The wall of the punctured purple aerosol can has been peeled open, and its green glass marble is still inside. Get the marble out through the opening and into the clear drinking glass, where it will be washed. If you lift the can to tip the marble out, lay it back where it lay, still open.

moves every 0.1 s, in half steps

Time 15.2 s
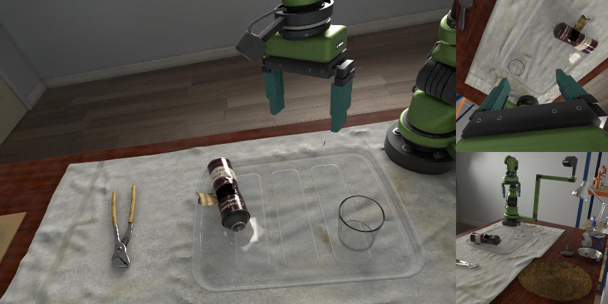C543 R514576339501599489425508566094e584523379

R500500500500500500484
R495506504500498500500
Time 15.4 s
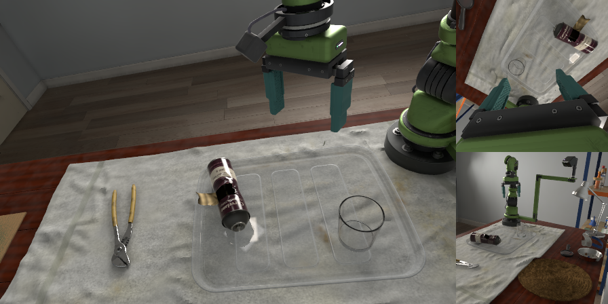C543 R514576339501599489425507565094e584523379

R486518508499494502500
R475530516498486507500
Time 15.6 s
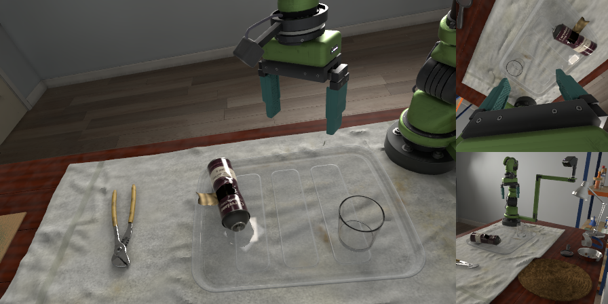C543 R512578340500599489422507563090e583523379

R466540520497476511500
R461546522496472514500
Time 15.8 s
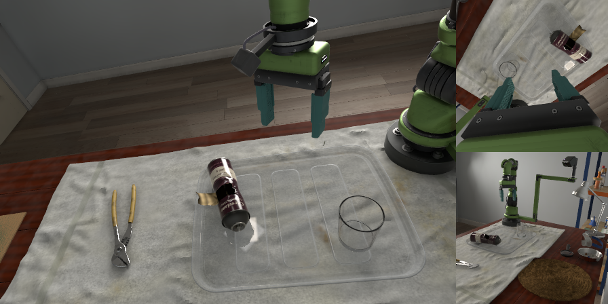C543 R508583343497599487416504554078e583524379

R461546522496470516500
R461548522498470515500
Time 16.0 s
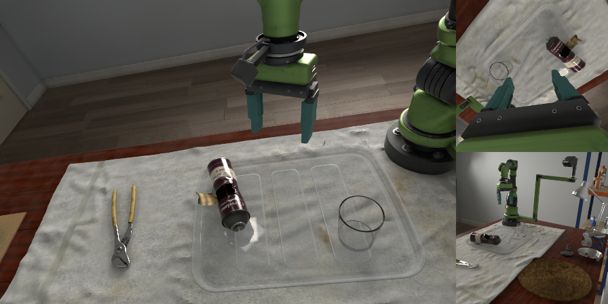C543 R504588345492599485410499544078e582524379

R462548519498470515500
R461548518499470517500
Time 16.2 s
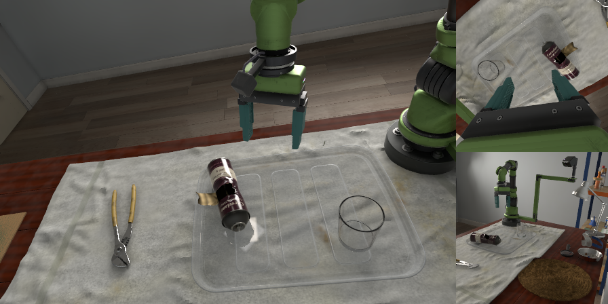C543 R500594347488598484406495534078e580524379

R463548517499470517500
R463550515499470517500
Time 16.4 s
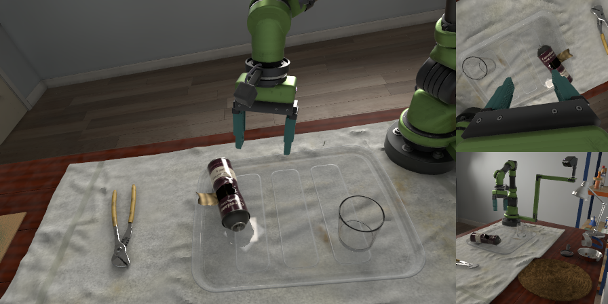C543 R496599349484597482403489523078e578525379

R464550513501472516500
R465550510501472516500
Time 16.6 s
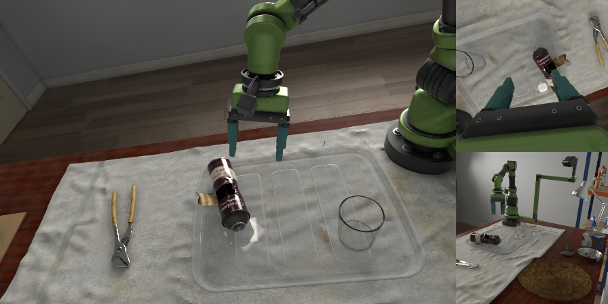C543 R493603350481596480402484515078e576525379

R467550508501470518500
R468550503503470518500
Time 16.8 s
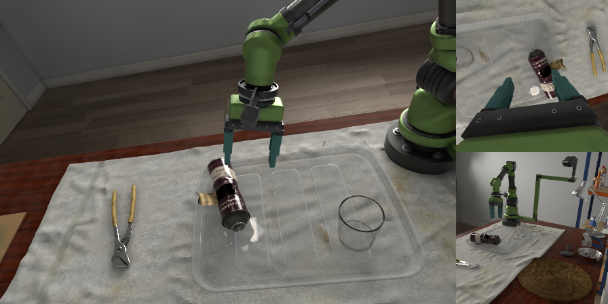C543 R488611351476595478403476500078e573526379

R471552500503472518500
R472554498503474518500
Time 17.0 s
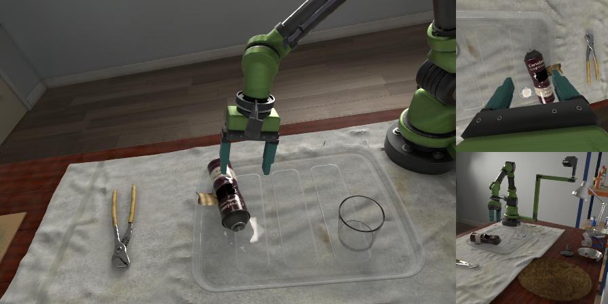C543 R485617351472593476405469490078e569527378

R474552495503474518500
R479546492504480513500
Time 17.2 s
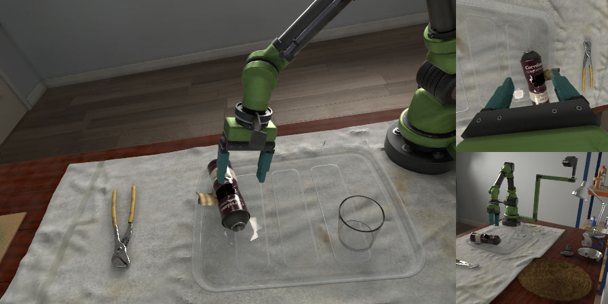C543 R482622350469592475409464481078e566529378

R485536492
R490522495501498502500
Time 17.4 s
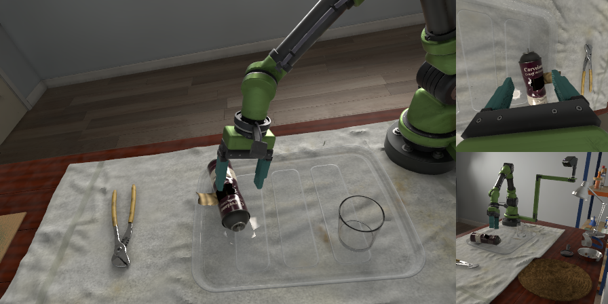C543 R481626350468591475410463478078e563530378

hold
hold
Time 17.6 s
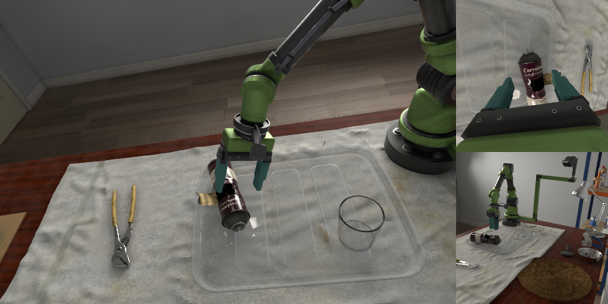C543 R480626349468591475410462478078e562530378

R500500500
hold
R500504500
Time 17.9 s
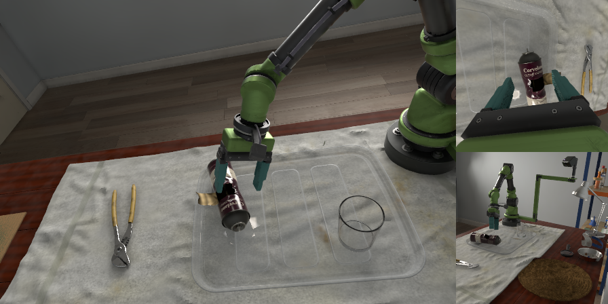C543 R480626349468591475410462478078e562530378

R497516497
R491534492
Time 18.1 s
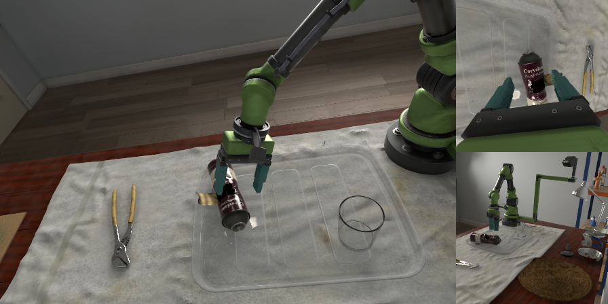C543 R480629349468591475410462478078e561531378

R484552488
R479562485
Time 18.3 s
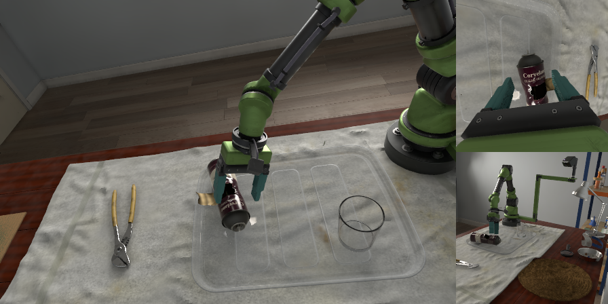C543 R478635347468591475410463478078e557533377

R482558487
R485546490
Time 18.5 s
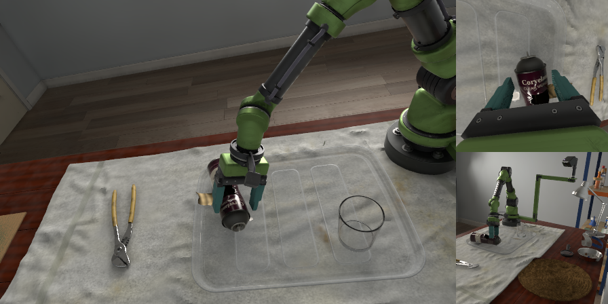C543 R476640346468591475410463478078e552537376

R490530493
R494516495
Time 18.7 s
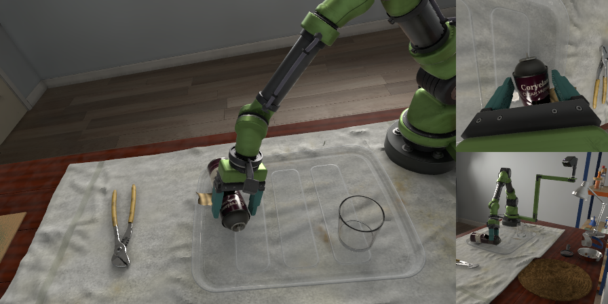C543 R475644345468591475410463478078e549539375

R497506497
hold
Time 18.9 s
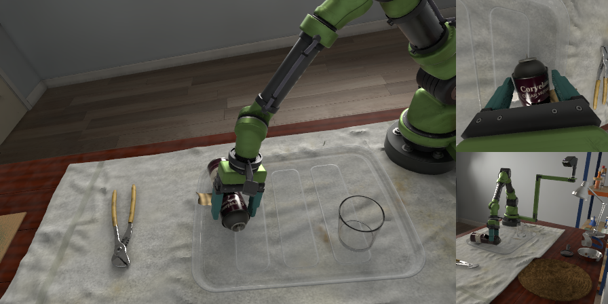C543 R474645345468591475410462478078e548539375

hold
R500500500500502500460
R500500500500502500460
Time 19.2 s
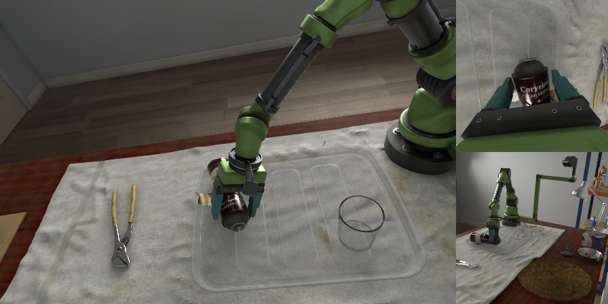C543 R474645345468591475410462479078e548539375

R500500500500500500460
hold
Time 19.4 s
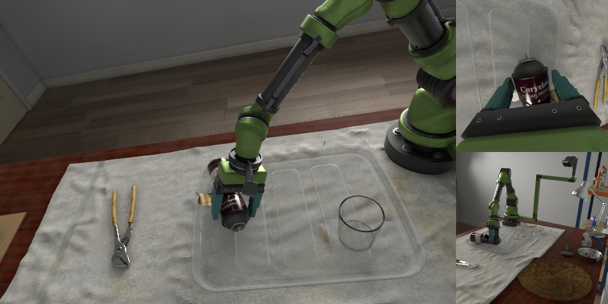C543 R474645345468591475410462479078e548539375

hold
R500500500500500500460
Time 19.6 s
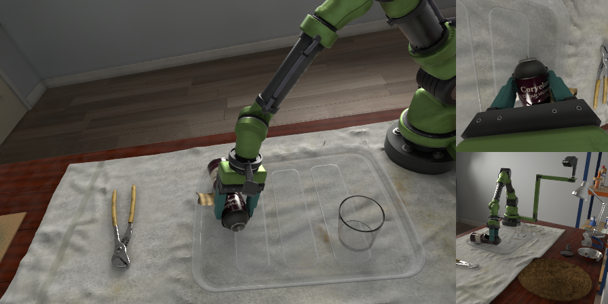C543 R474645345468591475410462479064e548539375

R500500500500500500490
R500500500500500500490
R500500500500500500490
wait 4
R500484500
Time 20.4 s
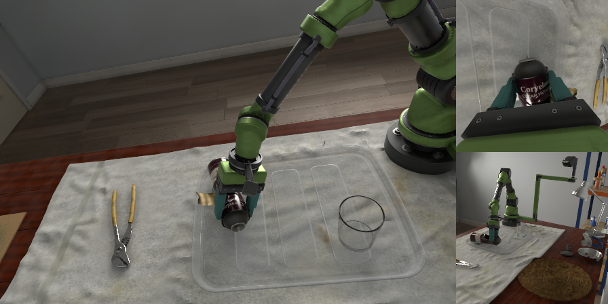C543 R474645345468591475410462479064e548539375

R500464500
R500438500505502496500
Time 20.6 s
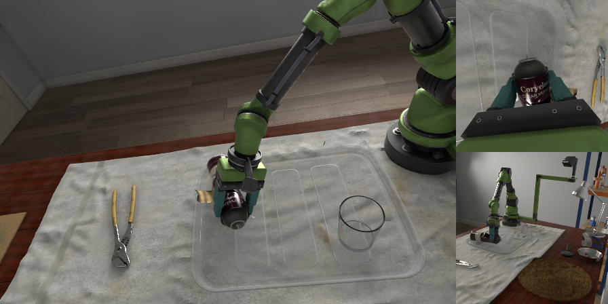C543 R474642345468591475410462479064e550538375

R500420500510506491500
R502428499513510482500
